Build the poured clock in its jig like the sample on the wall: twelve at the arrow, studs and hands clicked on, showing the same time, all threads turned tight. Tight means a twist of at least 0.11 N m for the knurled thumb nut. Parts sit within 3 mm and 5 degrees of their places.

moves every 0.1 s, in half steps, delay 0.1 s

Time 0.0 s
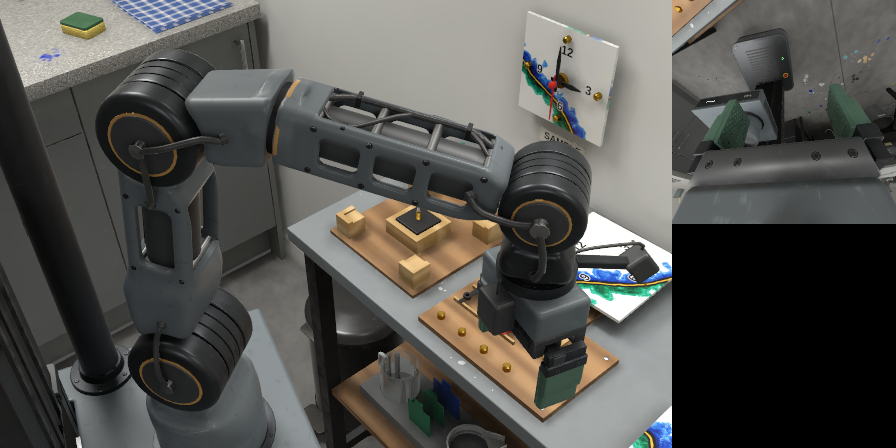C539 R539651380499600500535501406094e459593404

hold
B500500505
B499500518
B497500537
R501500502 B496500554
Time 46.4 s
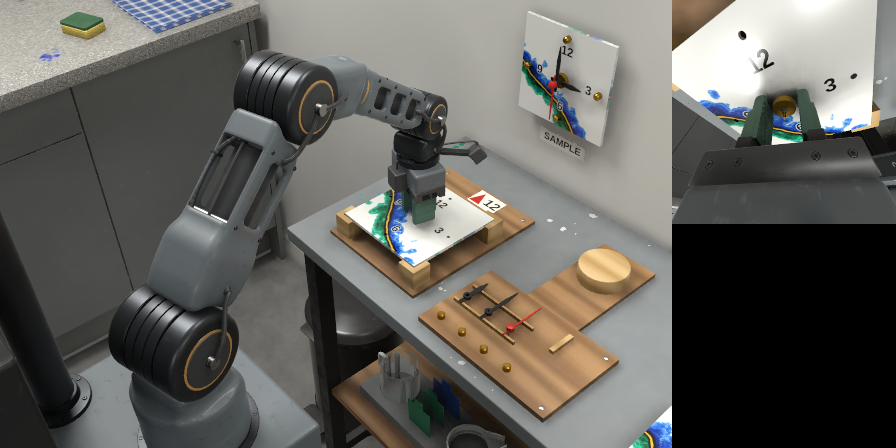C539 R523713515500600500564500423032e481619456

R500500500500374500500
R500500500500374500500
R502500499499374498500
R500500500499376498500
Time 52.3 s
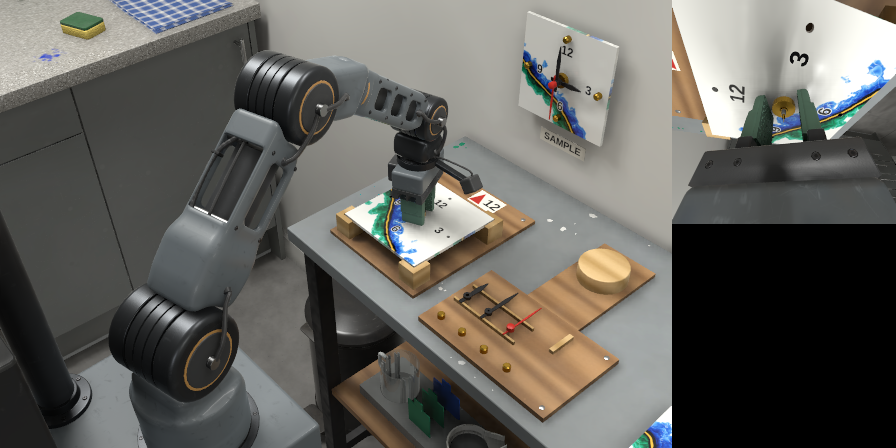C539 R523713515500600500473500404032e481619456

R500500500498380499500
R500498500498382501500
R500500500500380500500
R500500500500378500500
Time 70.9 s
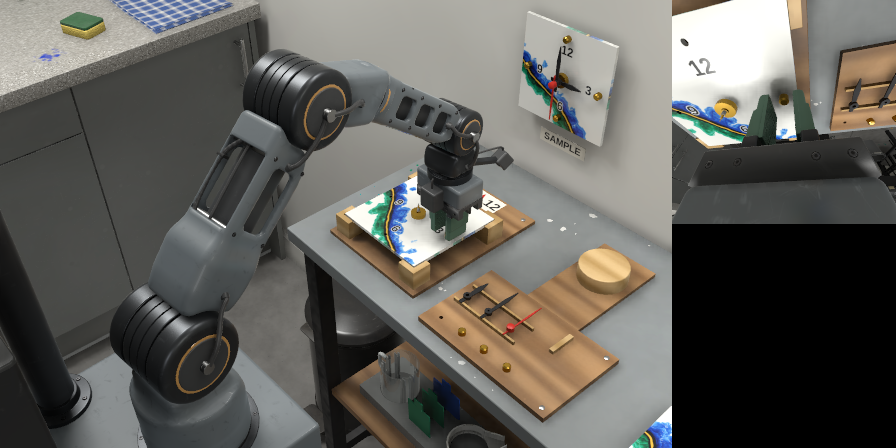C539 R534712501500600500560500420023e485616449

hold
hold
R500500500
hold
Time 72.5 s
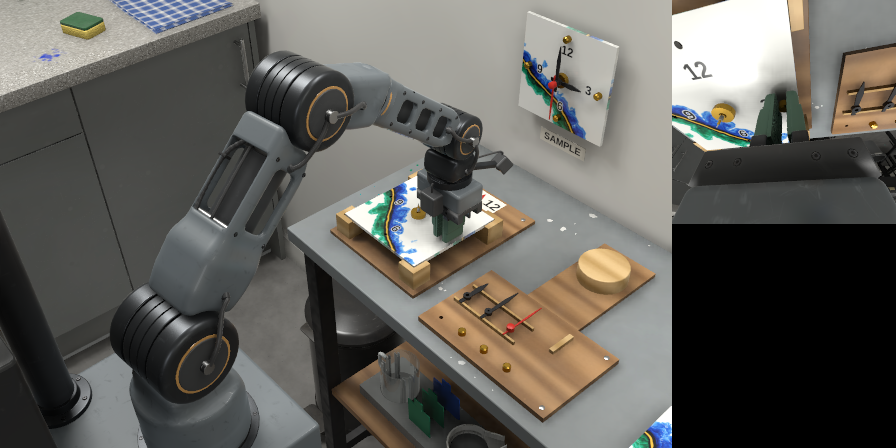C539 R534713501500600500560500420010e485617449

R502510499
R500512500
R500514500
R500516500
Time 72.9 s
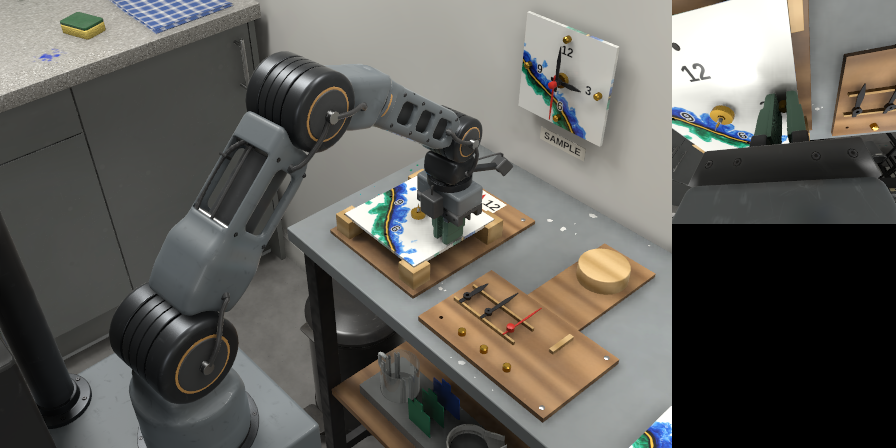C539 R534714501500600501560500420010e485617450

hold
hold
R500504500
R500496500
R500494500
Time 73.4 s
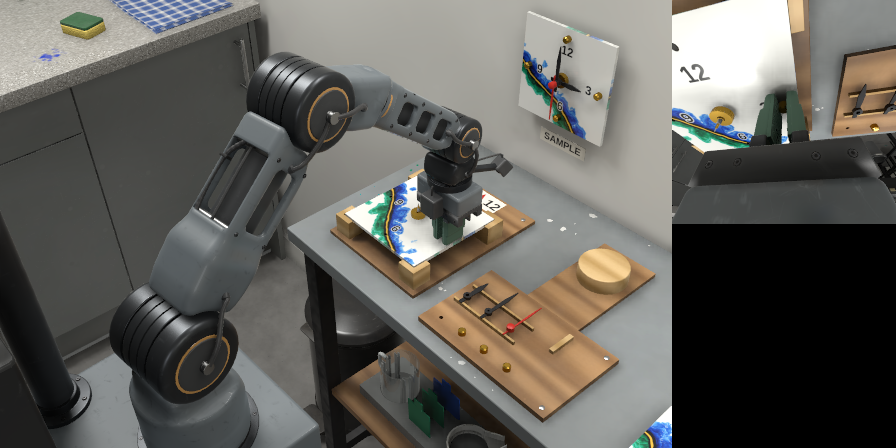C539 R534714501500600500560500420011e485617449

R500492500
hold
hold
hold
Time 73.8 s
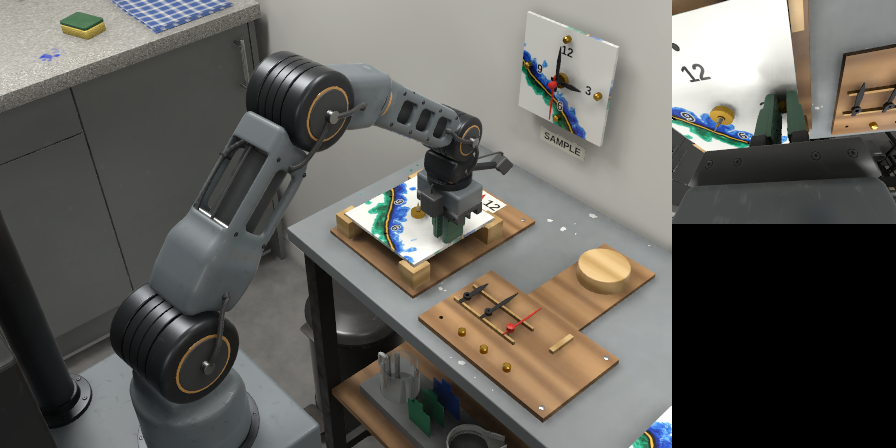C539 R534713501500600500560500420011e485617449

R499502498
R499504498500500500513
hold
hold
hold
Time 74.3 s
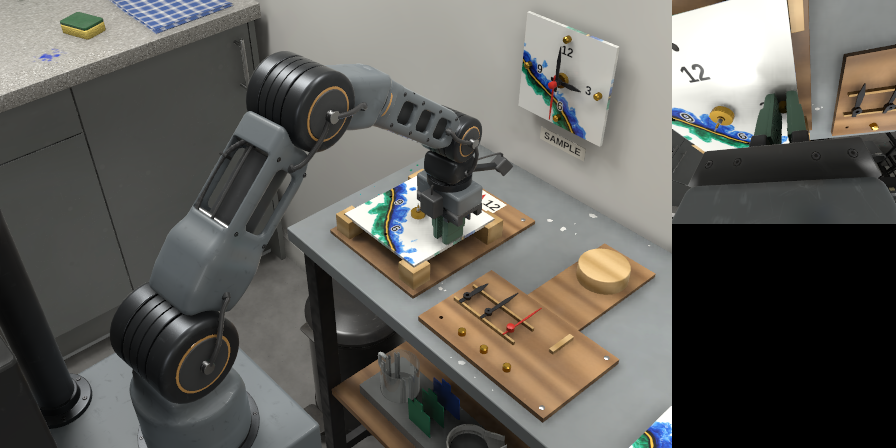C539 R534713501500600500560500420012e485617449

hold
hold
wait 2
R500486500
R501474496
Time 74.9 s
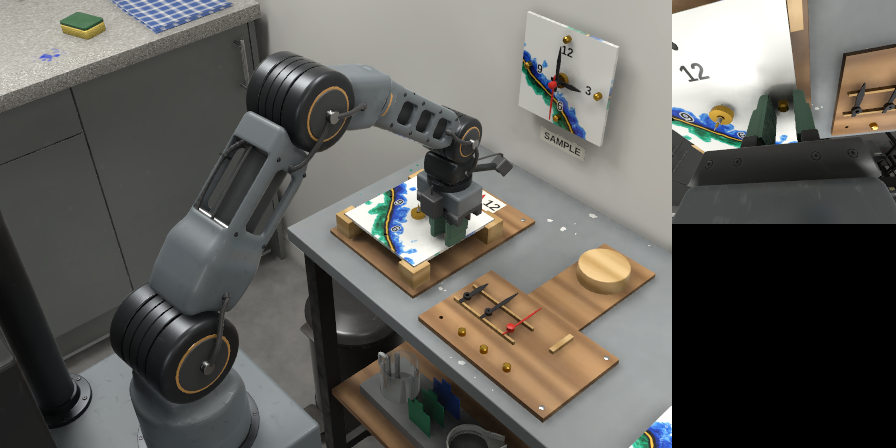C539 R534713501500600500560500420024e485617449

R501472468
R500480433
R502492403
R501502389
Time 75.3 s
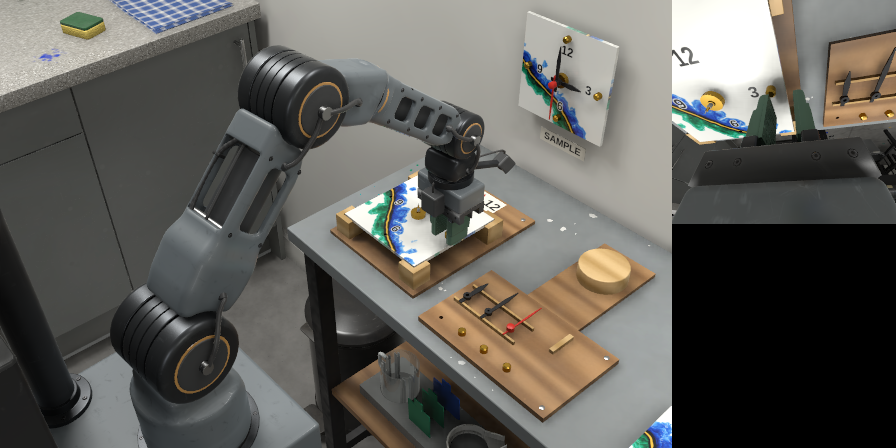C539 R535708489500600500560500420024e483610442

R502516384
R502522382
R501530393
R501536408
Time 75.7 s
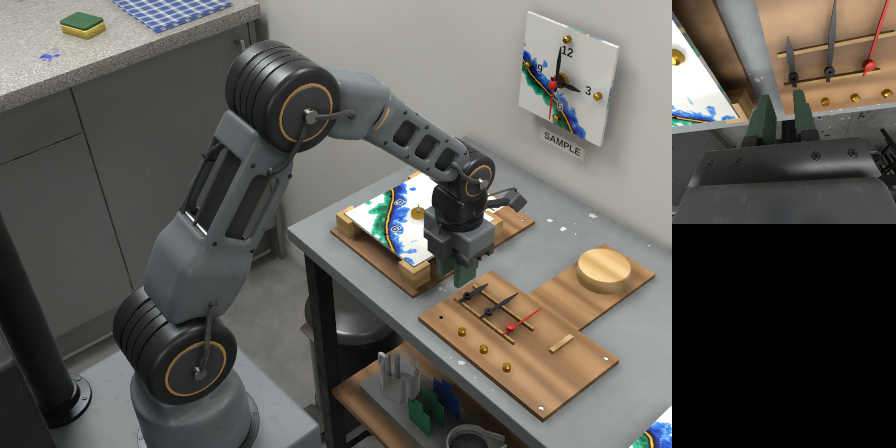C539 R535712468500600501560500420024e482605431

R502536432
R501530456
R500518479
hold
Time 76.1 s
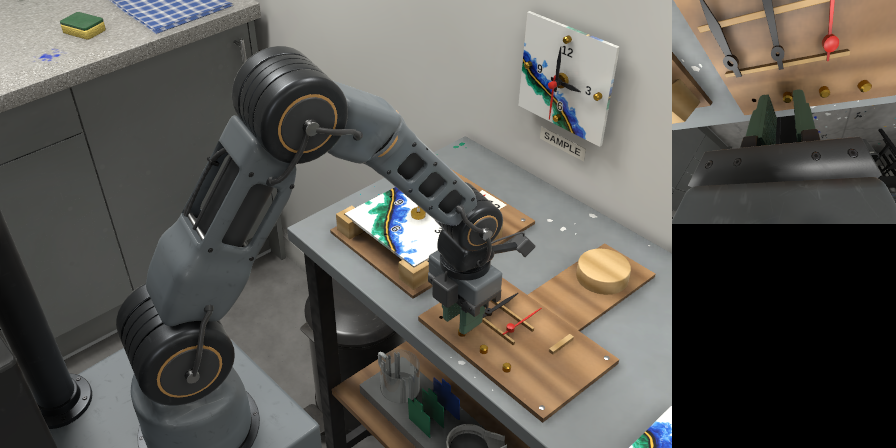C539 R535718455500600500560500420024e485606429

hold
R500500500
R500502500
R501516502
R501526502
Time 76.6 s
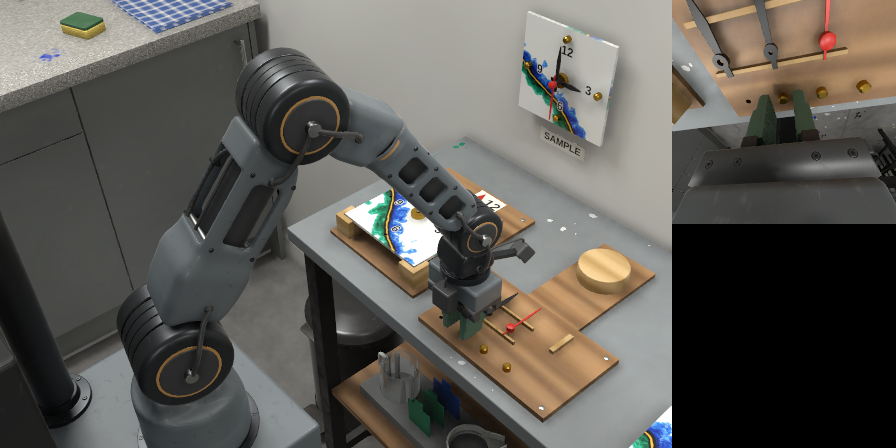C539 R535719455500600500560500420024e485606429

R501522502
hold
R500500500
R500500500500500500476
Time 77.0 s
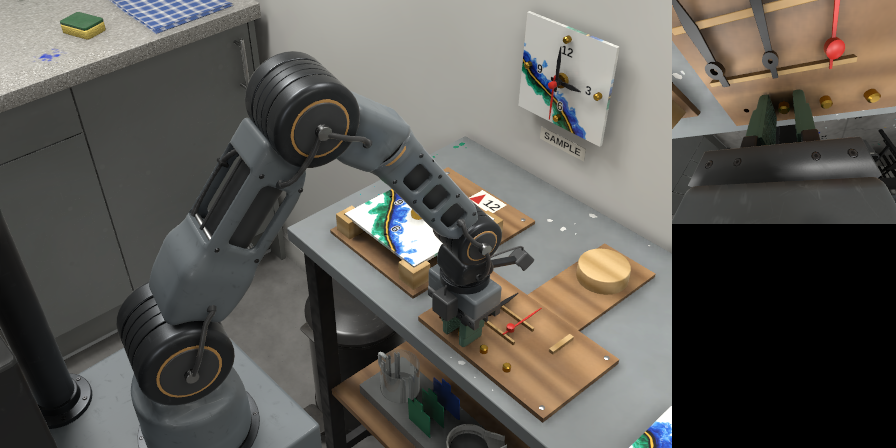C539 R535723455500600500560500420024e487608430

hold
hold
hold
hold
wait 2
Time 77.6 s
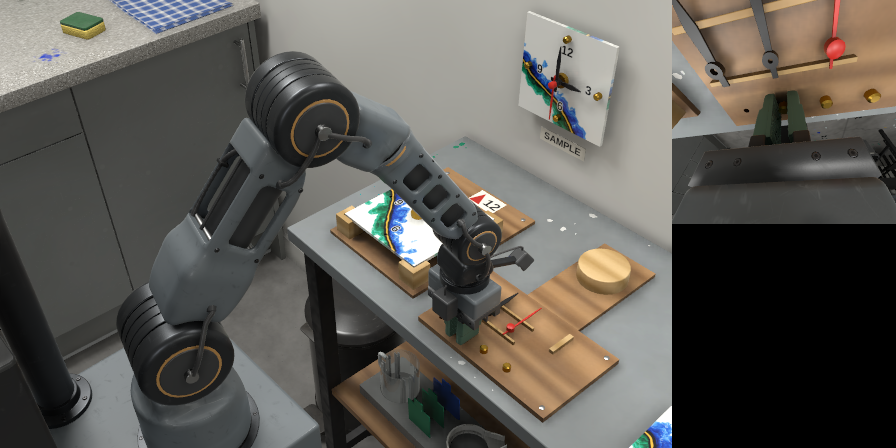C539 R535723455500600500560500420011e487608430

hold
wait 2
R502486499
R497470505
R480458537
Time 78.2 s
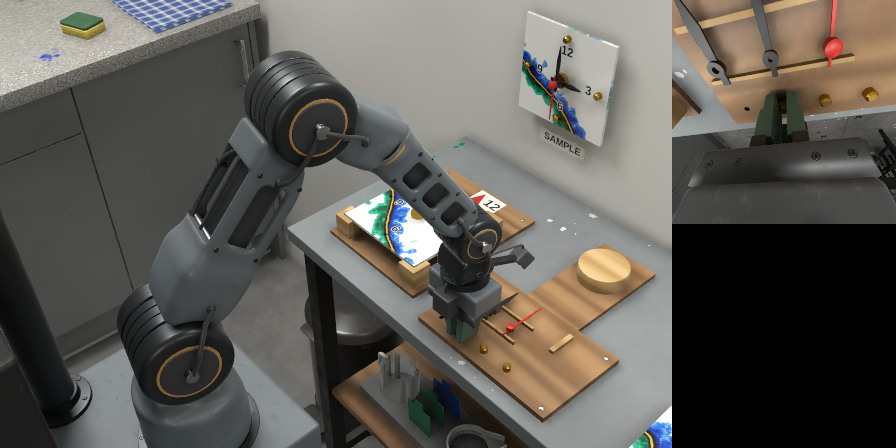C539 R535719456500600500560500420011e485606429

R460456575
R448458602
R440462612
R438468617
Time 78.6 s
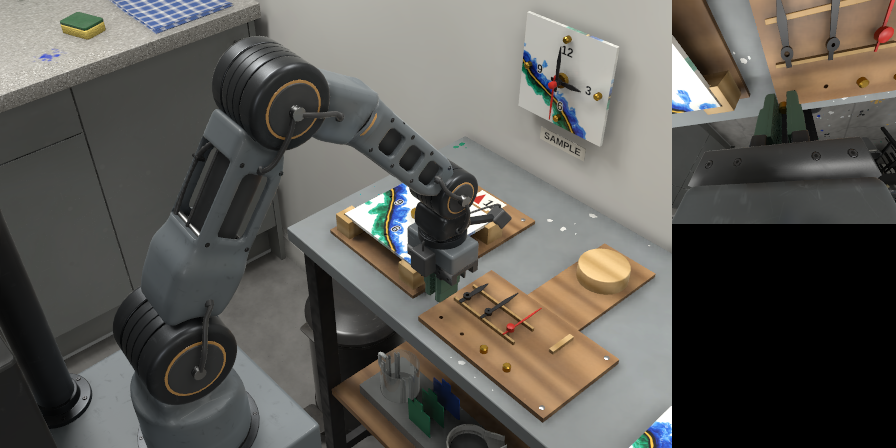C539 R524710477501600499560499420011e477604434

R438476617
R441488614
R445498607
R456512582
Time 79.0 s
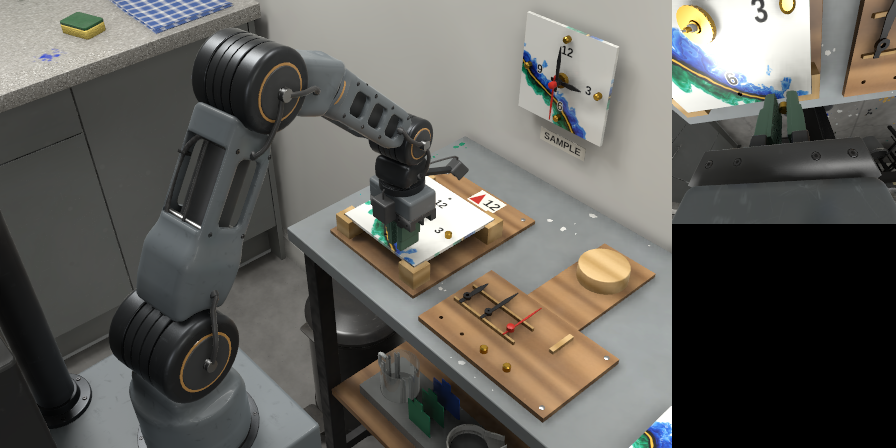C539 R512708500501600499560499420011e472606444

R471520555
R487516527
R497506509
hold
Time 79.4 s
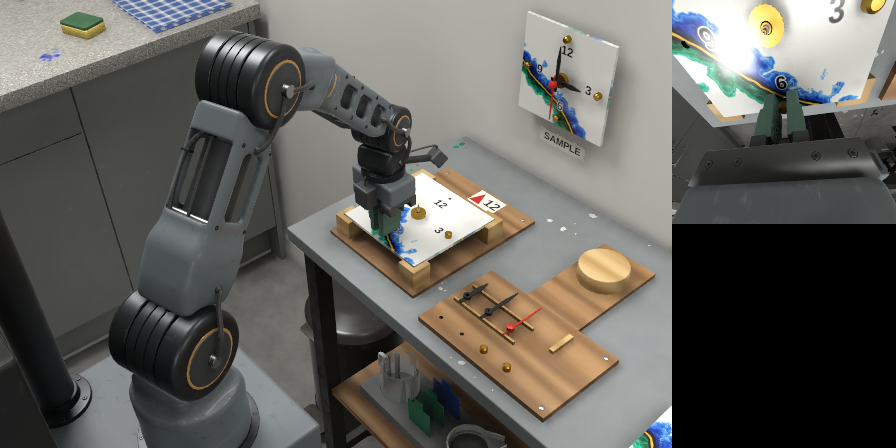C539 R509711505500600500560500420011e472609449

hold
R501506498
R501512498
R501514498
R499512498
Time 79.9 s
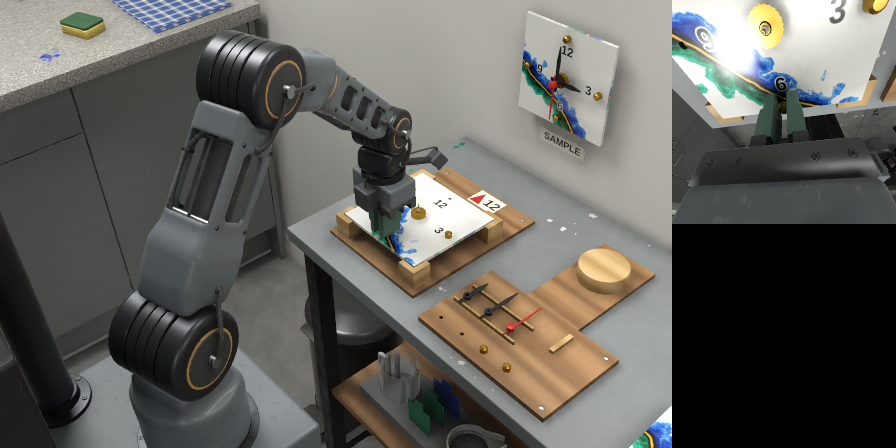C539 R509712504500600500560500420011e473609449

hold
R500502500
hold
hold
R500504500
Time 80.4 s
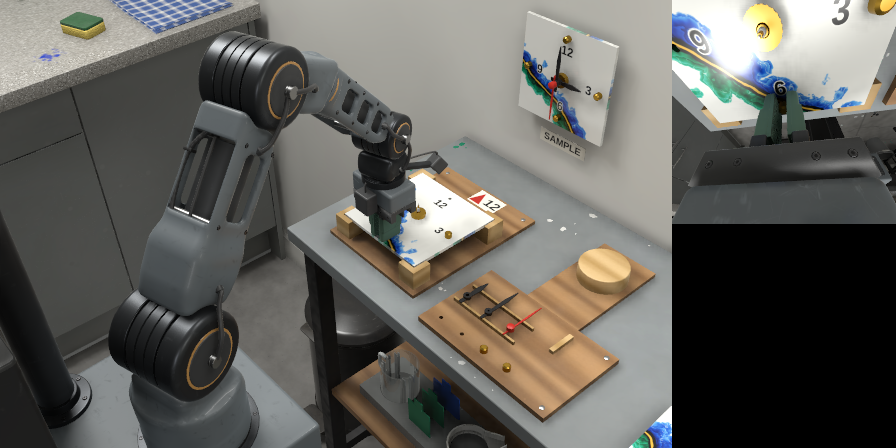C539 R509714504500600500560500420011e473610450

R500510500
R500514500
R500516500
R500516500
R500514500
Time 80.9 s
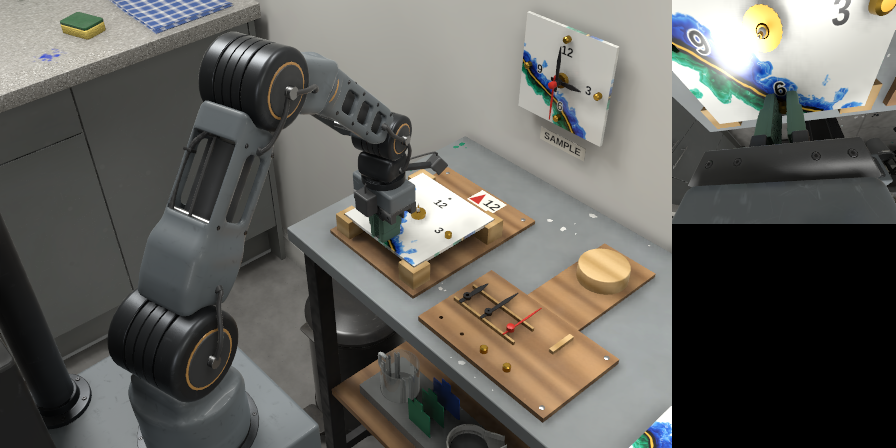C539 R509714504501600500560500420011e473610450

R500506500
R500498500
R500496500
hold
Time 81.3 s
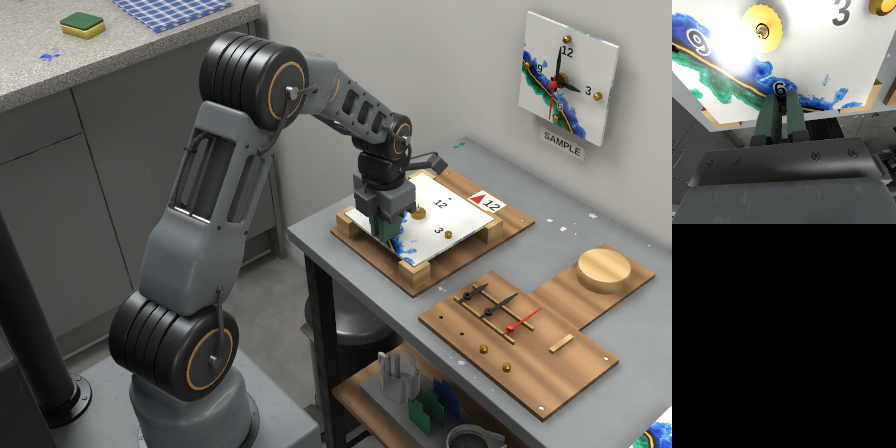C539 R509714504500600500560500420011e473610450

R500496500
hold
hold
R500500500
R500502500500500500513
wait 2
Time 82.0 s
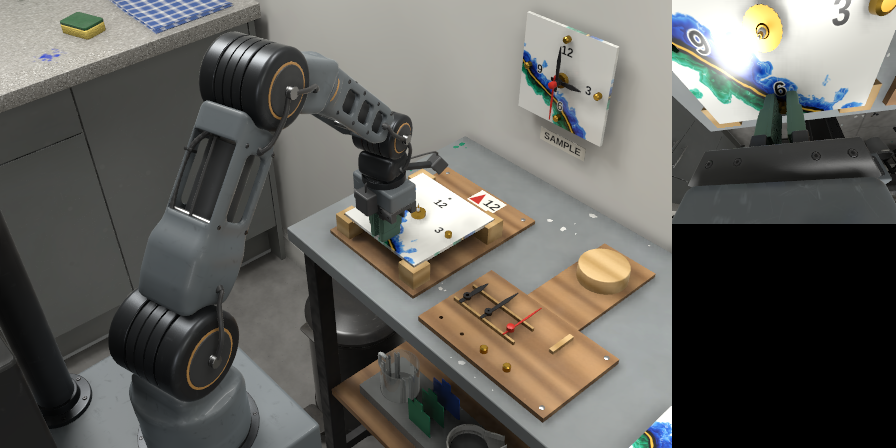C539 R509714504500600500560500420011e473610450

hold
hold
hold
hold
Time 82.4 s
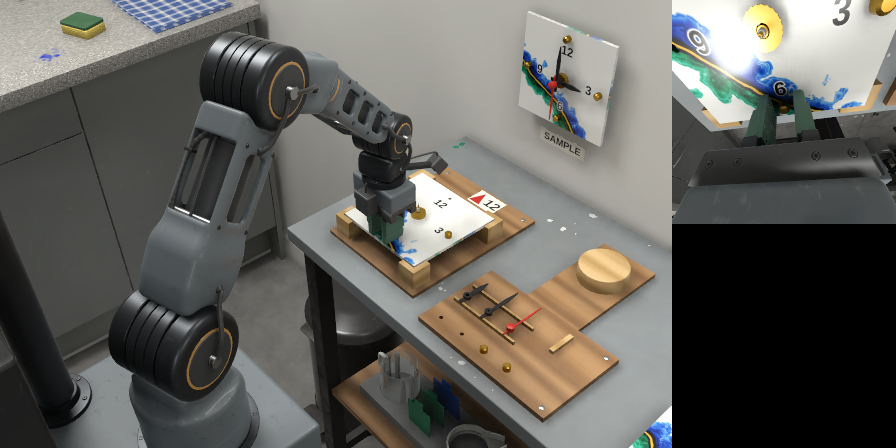C539 R509714504500600500560500420024e473610450

hold
R500488500
R504474493
R520472464
R539482429
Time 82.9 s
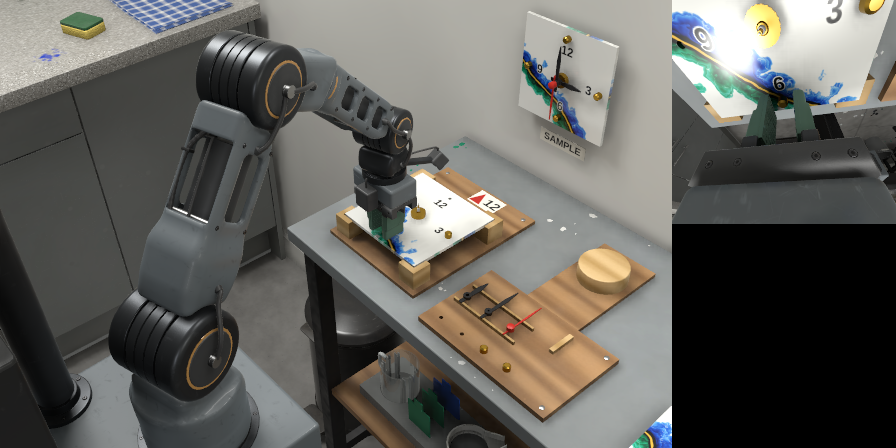C539 R512709500500600500560500420024e472608447

R554494404
R561504393
R564512388
R563516386
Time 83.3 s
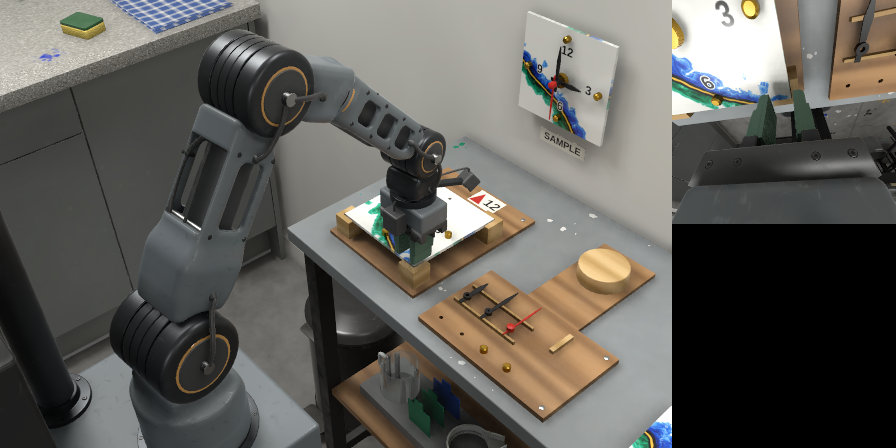C539 R523710481500600500560500420024e476604437

R562520387
R562522389
R559526394
R554528404
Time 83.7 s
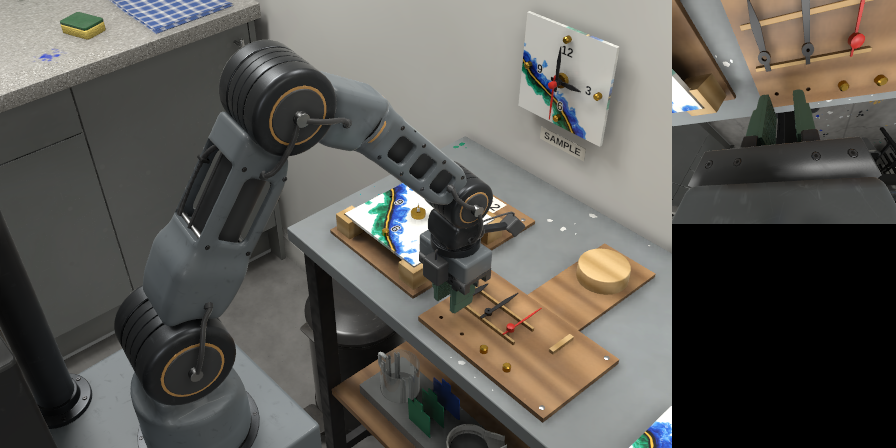C539 R537715455499600500560501420024e483605429

R544526424
R530520449
R515514473
hold
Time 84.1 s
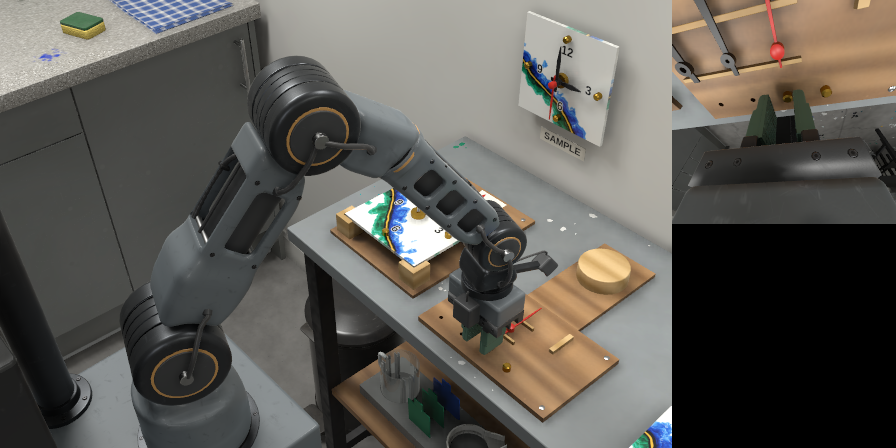C539 R542719446500600500560500420024e488607425

hold
hold
hold
R501514502
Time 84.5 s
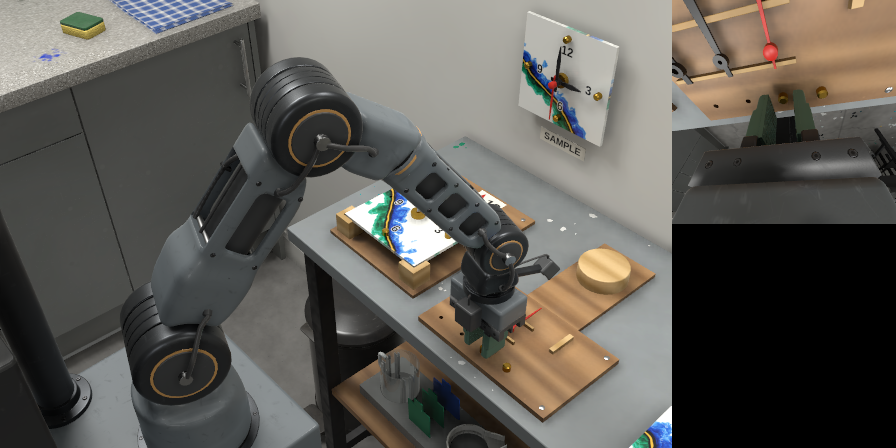C539 R542719446500600500560500420024e488607425

R501526502500500500476
R501524502
hold
hold
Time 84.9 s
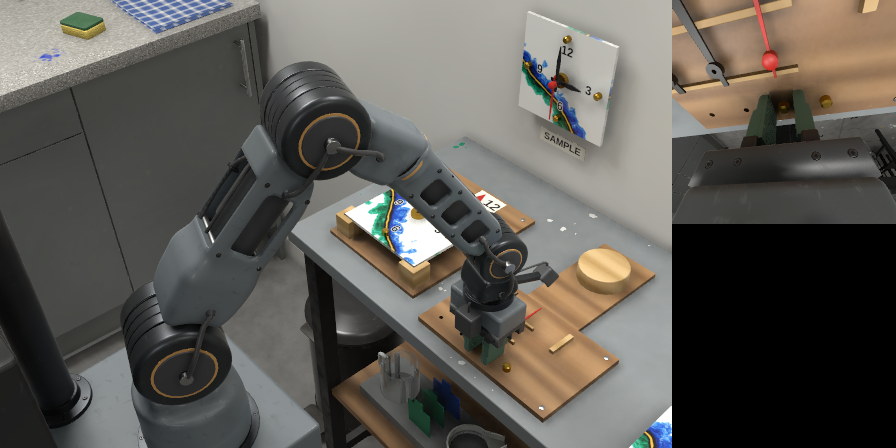C539 R542723446500600500560500420024e490609426

hold
hold
hold
hold
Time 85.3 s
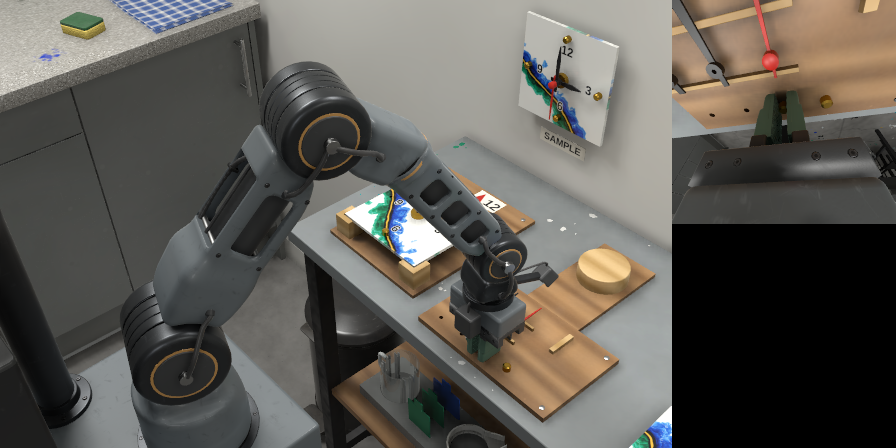C539 R542723446500600500560500420011e490609426

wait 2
R502486499
R500472506
R498464540
R496464581
R497468612
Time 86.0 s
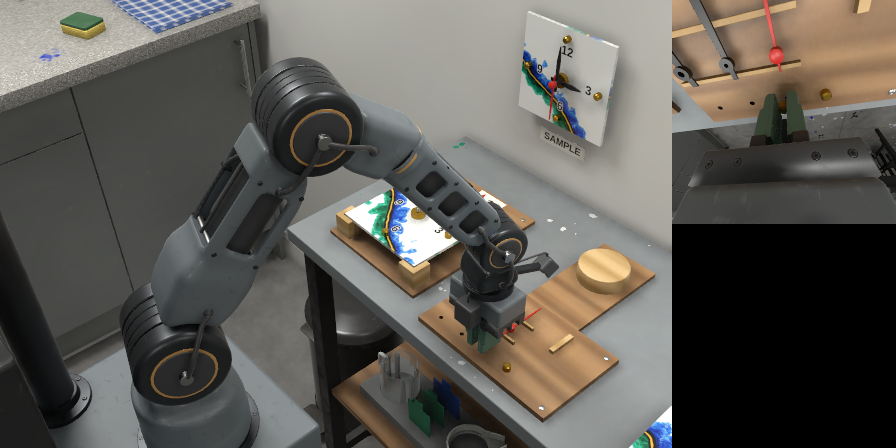C539 R542717452500600500560500420011e487607428

R495470621
R495474625
R495478627
R494482630
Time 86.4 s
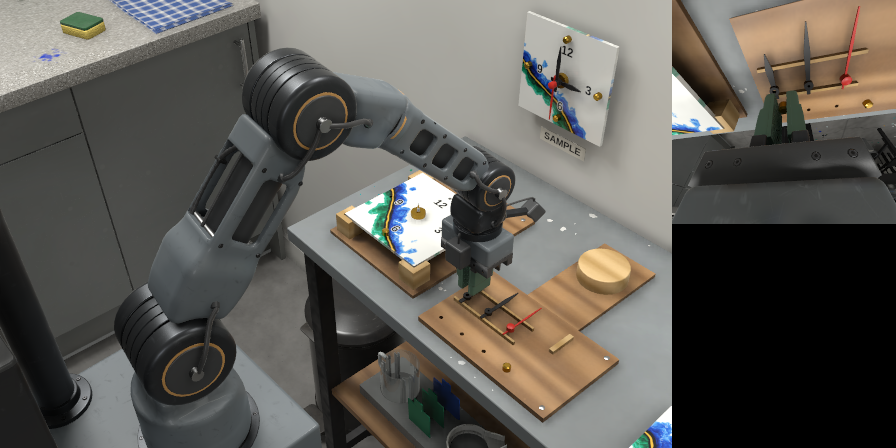C539 R541711477500600499560500420011e486611439

R495484627
R495488627
R495492627
R495500621
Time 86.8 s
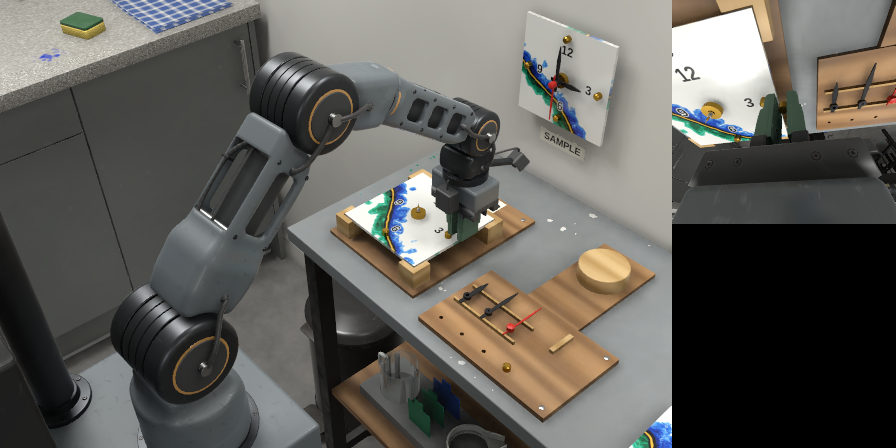C539 R539708503500600499560499420011e487620452

R495506612
R497514585
R499518557
R499514525
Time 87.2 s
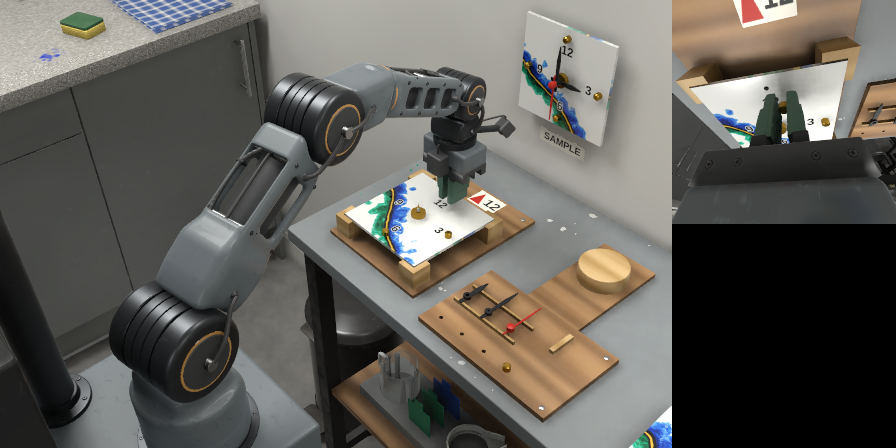C539 R538710524500600499560499420011e489633462

R500506508
hold
hold
hold
R499500502
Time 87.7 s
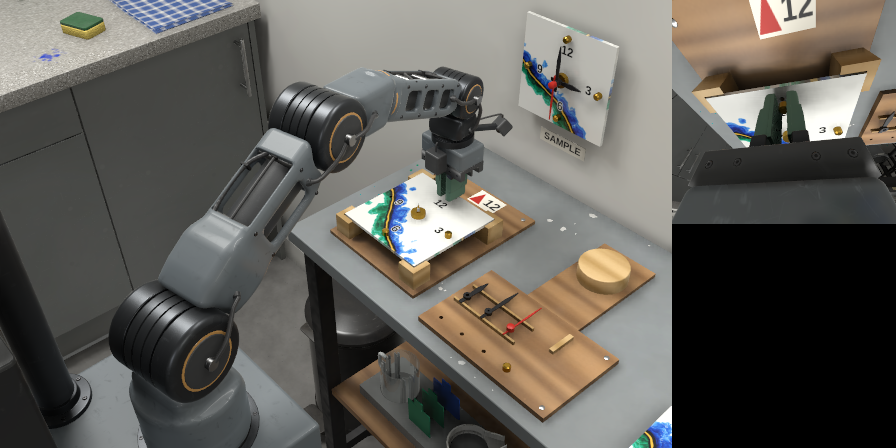C539 R538711526500600500560500420011e489634463

R499502502
R499506502
R500510500
R500510500
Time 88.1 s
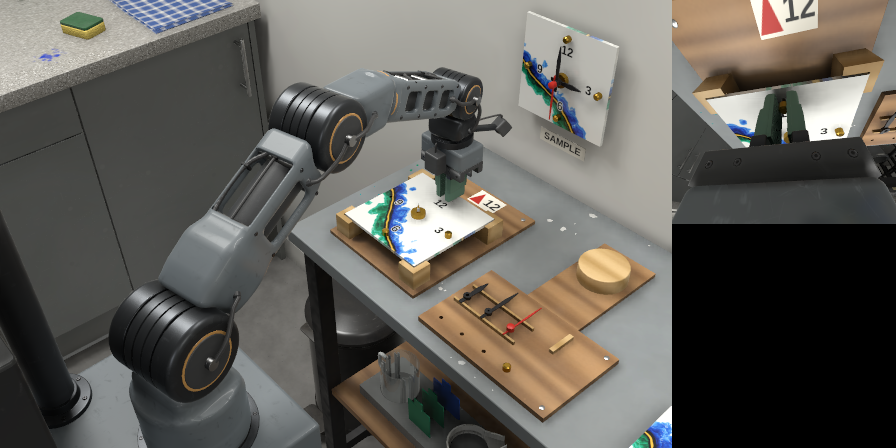C539 R538712527500600500560500420011e489635463

R500510500
hold
hold
hold
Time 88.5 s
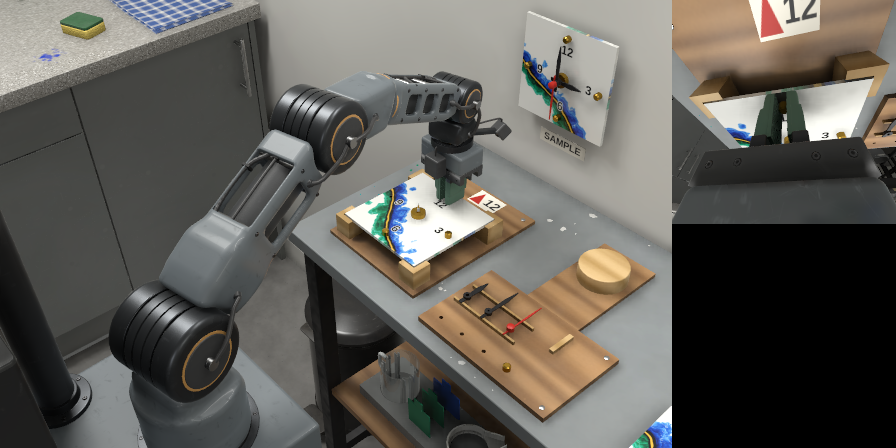C539 R538714527500600500560500420011e489635463

R500504500
R500510500
R500512500
R500516500
R500518500
R500516500
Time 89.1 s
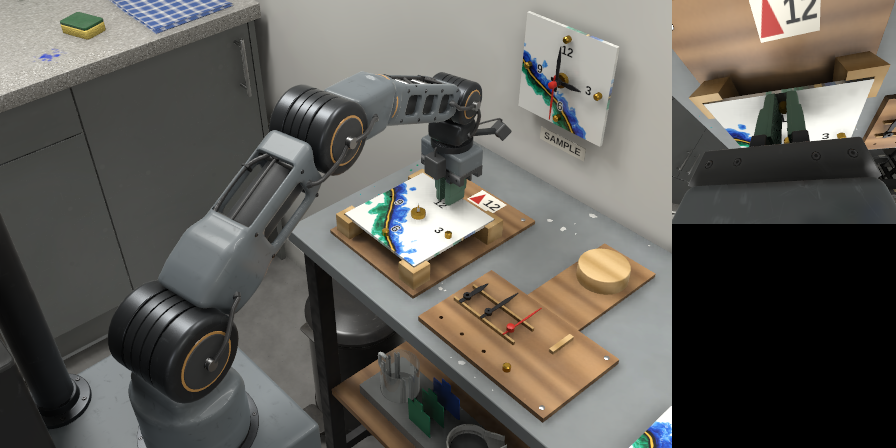C539 R538714527500600500560500420011e489636464

R500506500
R500498500
R500496500
R500494500
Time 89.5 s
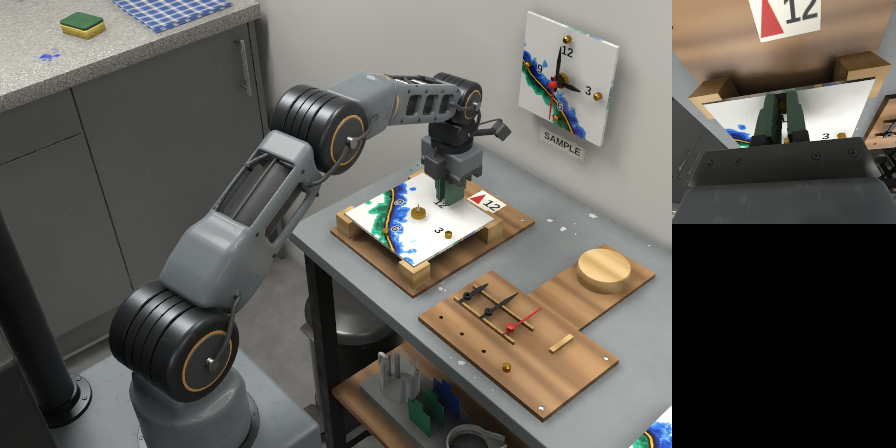C539 R538714527500600500560500420011e489635463

hold
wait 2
R500500500
R500502500500500500513
hold
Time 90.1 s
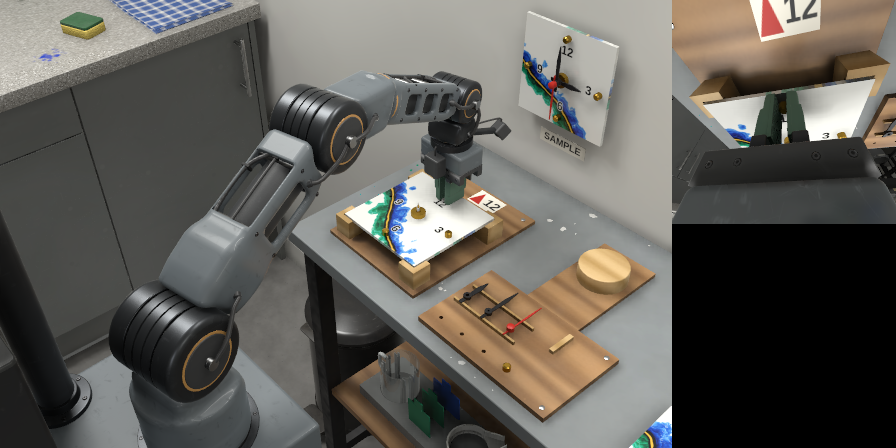C539 R538714527500600500560500420011e489635463

hold
hold
hold
hold
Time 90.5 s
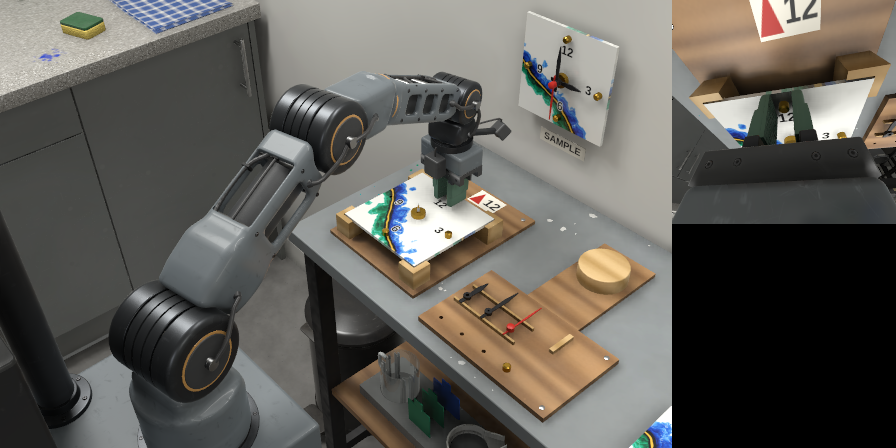C539 R538714527500600500560500420024e489635463

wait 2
R500488500
R501474491
R507466454
R512468410
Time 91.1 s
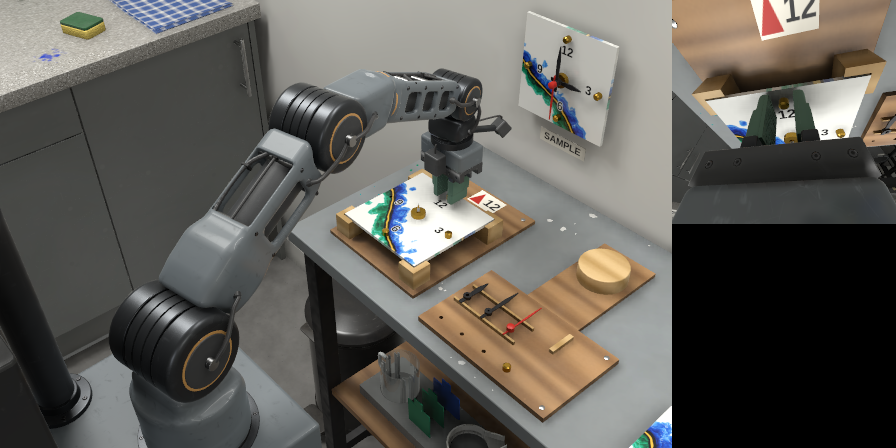C539 R538710525500600500560500420024e488631461

R514480376
R515494364
R517506357
R517512357
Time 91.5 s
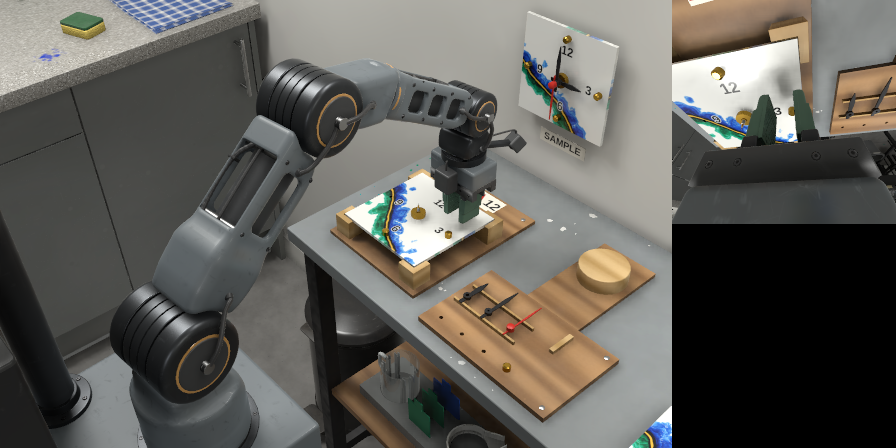C539 R542707496500600500560500420024e487616446

R517516359
R517520357
R517524359
R517526363
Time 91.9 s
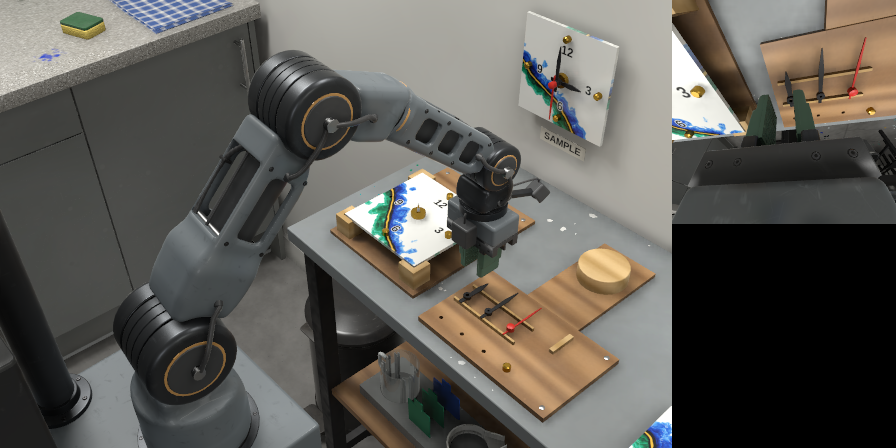C539 R545711467500600501560501420024e488609433

R518528367
R515530372
R513528398
R508522431
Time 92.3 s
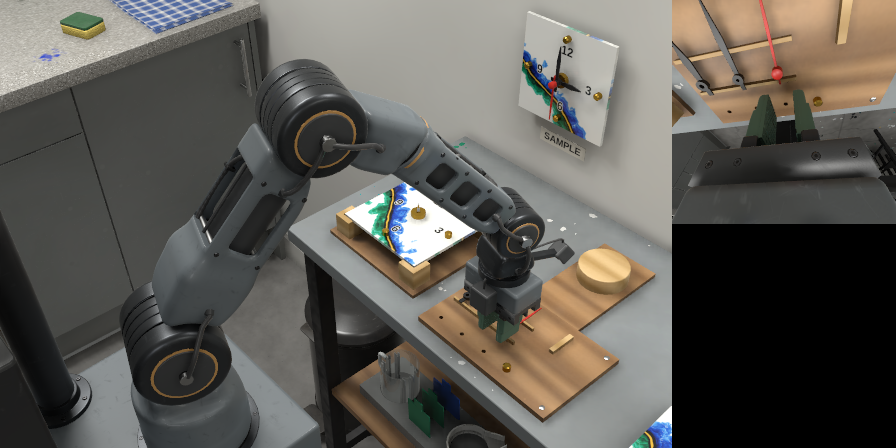C539 R548717442500600501560501420024e491608423

R506512467
R503504489
hold
hold
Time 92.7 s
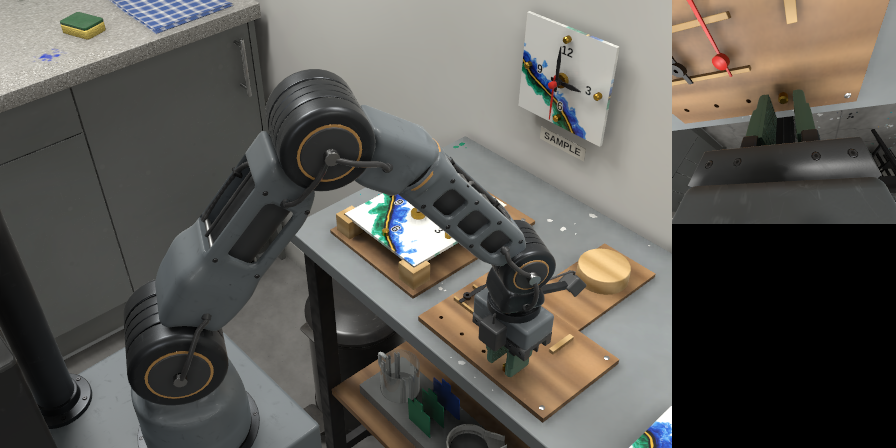C539 R549719437500600500560500420024e492609421

hold
R501516502
R501528502500500500476
R501522502
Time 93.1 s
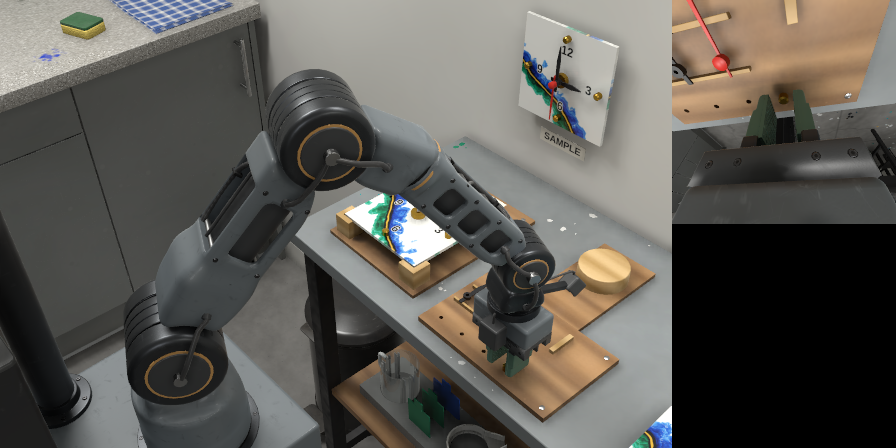C539 R549722438500600500560500420024e493610422

R500508500
hold
hold
hold
